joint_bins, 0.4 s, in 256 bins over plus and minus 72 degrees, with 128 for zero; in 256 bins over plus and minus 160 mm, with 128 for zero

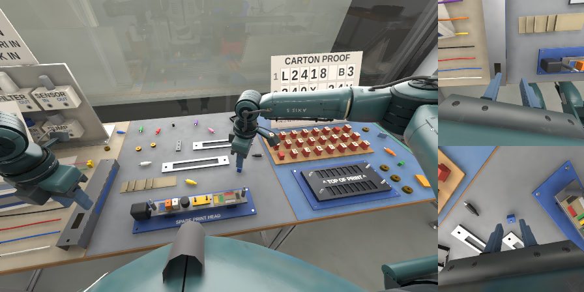R joints 89 34 -103 96 -92 77 2, 472 -139 860, 0 0 -100, -87 50 0, 35. L joints 74 74 -75 128 86 -93 39, 345 290 924, 0 0 -100, -26 -96 0, 39. Torso joints 370. Base. Head -8 45. Camera 110 -11 1301, 70 -10 -71, -14 -99 0

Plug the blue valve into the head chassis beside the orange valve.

124 126 126 125 125 124 127 81 128 128 128 128 128 128 128 91 128 128 128 128 128 128
